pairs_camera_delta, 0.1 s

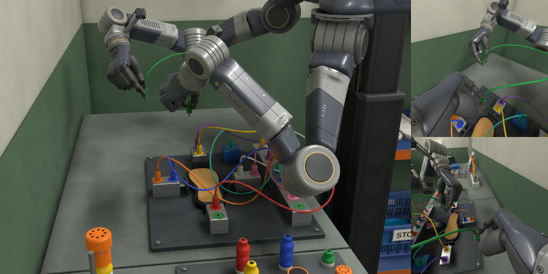R -166 -126 1291, 59 80 13, -31 37 -88, 2, tips 11 35 124, 16 58 126, 7 45 63, -11 43 56, -22 42 50. L -42 -80 1176, 26 52 81, 91 15 -39, 2, tips 15 -35 124, 16 -59 125, 6 -45 63, -10 -43 56, -22 -42 51. Base. Camera 593, 0 -93 -38

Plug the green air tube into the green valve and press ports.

R: position x=+8 y=+16 z=+2 rotation rx=-0.5 ry=-0.4 rz=-2.9 grip=-2 thumb thumb_x=+3 thumb_y=+11 thumb_z=-3 index index_x=+1 index_y=-11 index_z=-3 middle middle_x=+0 middle_y=+0 middle_z=+0 ring ring_x=+0 ring_y=+0 ring_z=+0 little little_x=+0 little_y=+0 little_z=+0 | L: position x=+10 y=+8 z=+17 rotation rx=+2.0 ry=+1.8 rz=-0.4 grip=-2 thumb thumb_x=+1 thumb_y=-8 thumb_z=-2 index index_x=+1 index_y=+8 index_z=-2 middle middle_x=+0 middle_y=+0 middle_z=+0 ring ring_x=+0 ring_y=+1 ring_z=+1 little little_x=+0 little_y=+0 little_z=+0 | base forward=+0 left=+0 turn_left=+0.0
